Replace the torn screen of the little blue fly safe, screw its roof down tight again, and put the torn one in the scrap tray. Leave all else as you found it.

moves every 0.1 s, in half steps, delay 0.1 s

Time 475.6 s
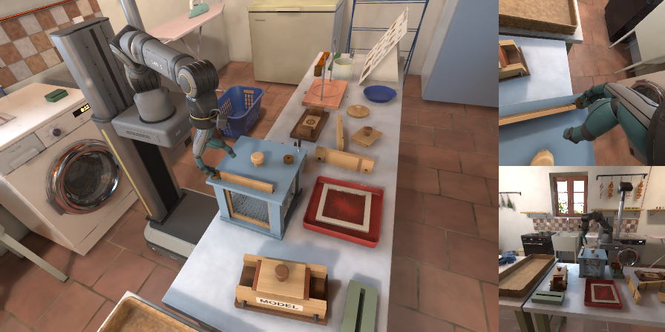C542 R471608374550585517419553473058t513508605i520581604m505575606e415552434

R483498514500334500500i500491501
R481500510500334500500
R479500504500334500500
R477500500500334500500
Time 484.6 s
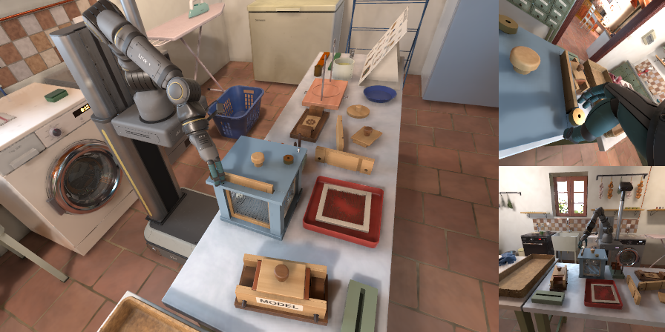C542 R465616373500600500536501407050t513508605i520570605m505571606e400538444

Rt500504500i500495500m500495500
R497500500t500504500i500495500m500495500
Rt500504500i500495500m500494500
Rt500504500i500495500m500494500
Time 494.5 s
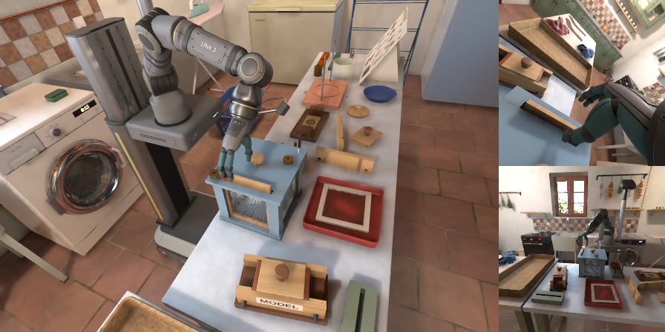C542 R485604364500600500437500422059t512504604i520576605m505575605e435545434

B535500501
B518500500
hold
hold
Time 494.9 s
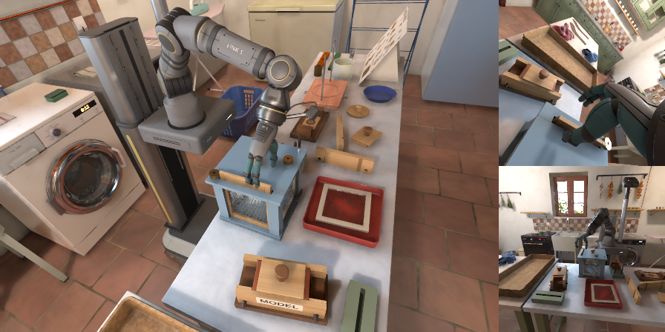C542 R497605358500600500437500422059t512504604i520576605m505575605e449544428

hold
hold
hold
hold
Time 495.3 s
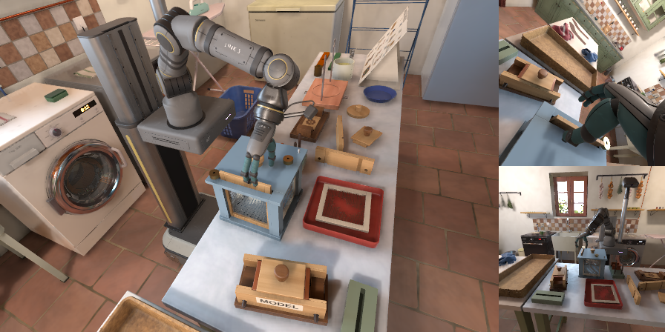C542 R496604359500600500437500422059t512504604i520576605m505575605e449544428

R507498510500490500500
R515498519500478500500
R524498530500466500500
R528498537500458500500
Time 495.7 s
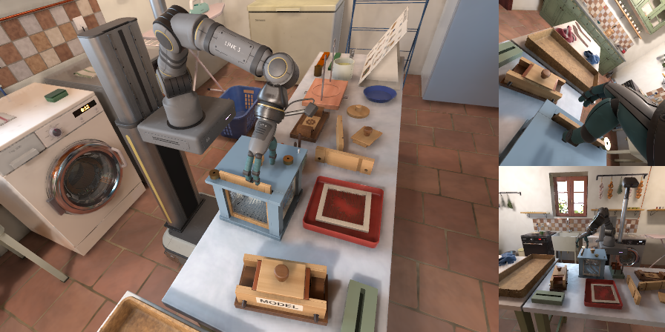C542 R497604360500600500442500419059t512504604i520576605m505575605e448544429

R530498540500454500500
R533500543500452500500
R532502544500452500500
R532502544500452500500
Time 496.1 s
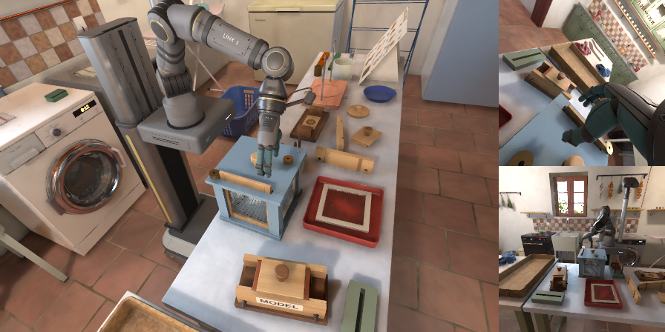C542 R502604366500600500463500407059t512504604i520576605m505575605e446539433

R529502544500452500500
R529502544500452500500
R528502546500452500500
R528504546500452500500
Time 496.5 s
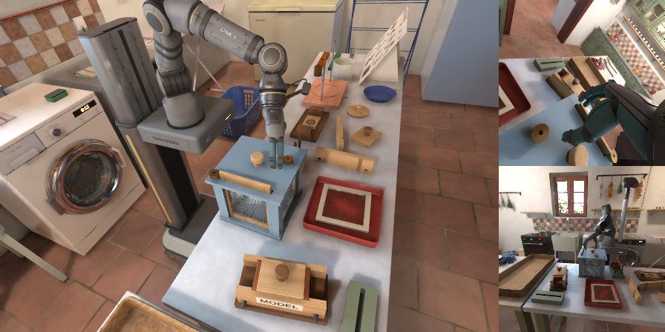C542 R507605373500600500488500401059t512504604i520576605m505575605e443535438

R525506546500452500500
R523510544500452500500
R519514537500456500500e481490512
R515516530500464500500
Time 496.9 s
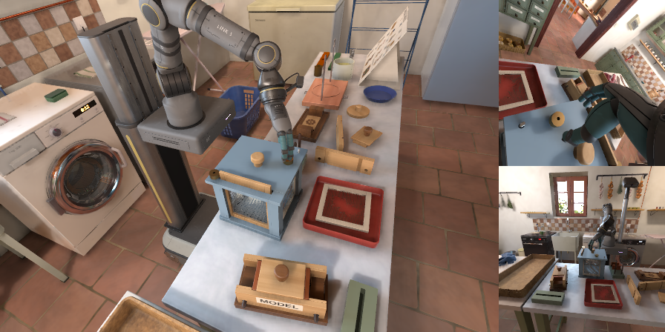C542 R511606381500600500515500401059t512504604i520576605m505575605e440533442

R510512516501476499500
hold
hold
hold
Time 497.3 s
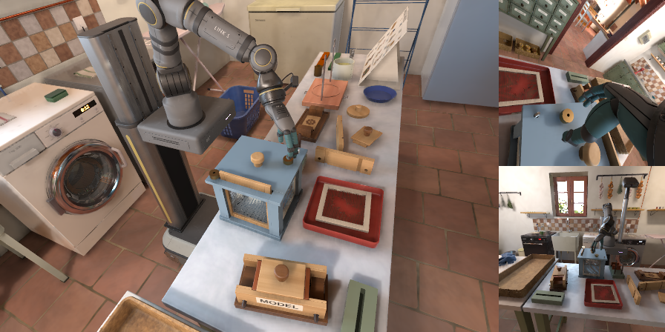C542 R512607383500600500528500404059t512504604i520576605m505575605e438532443

R500500500
hold
R501504496t500507500i500494500m500495500
R504510490500502500500
R506522486t500507500i500494500m500495500
R503536489t500506500i500495500m500495500
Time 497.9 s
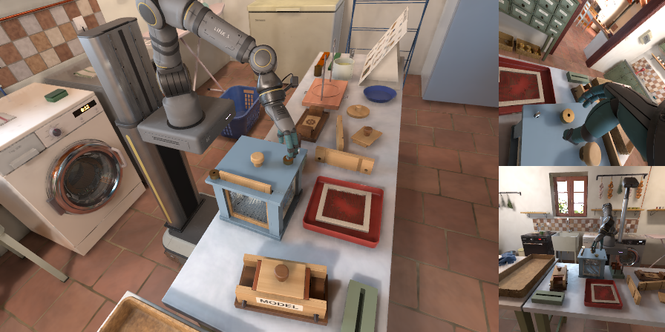C542 R512608383500600500528500404052t512508604i520571605m505572605e438532443

R502544493500502500500i500495500m500495500
R500542497t500504500i500495500m500495500
R501532499t500504500i500495500m500495500
Ri500495500m500495500
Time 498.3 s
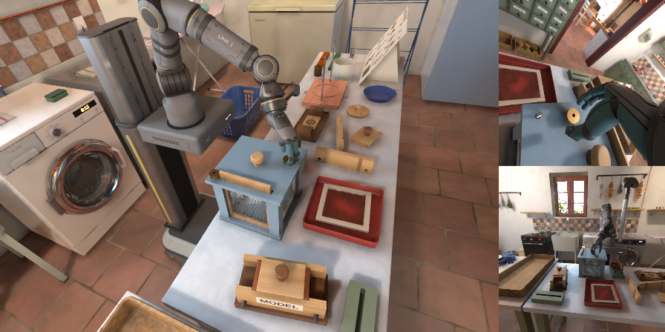C542 R513614382500600500527500404040t513513604i520566605m505566605e440534440

R500508500t500504500i500495500m500495500
Ri500496500m500495500
Rt500504500i500496500m500495500
Ri500496500m500495500
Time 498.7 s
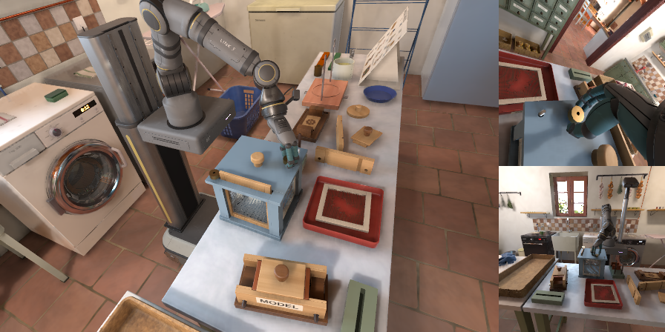C542 R513616382500600500526500404031t513517604i520560605m505561605e441534439

Rt500504500i500496500m500495500
Ri500496500m500495500
Rt500501500i500499500m500495500
Rt500501500m500499500
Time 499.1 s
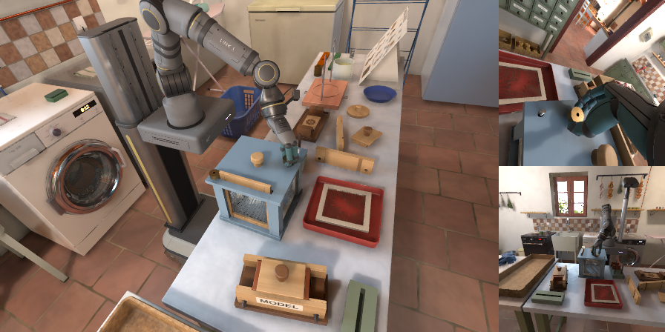C542 R513616382500600500526500404024t513520604i520556605m505555605e441534439

Rt501507498i499497499m500498498
Rt501513497i499495498m500496497
Rt501508498i499497499m500498498
Rt501508499i500496499m500497499
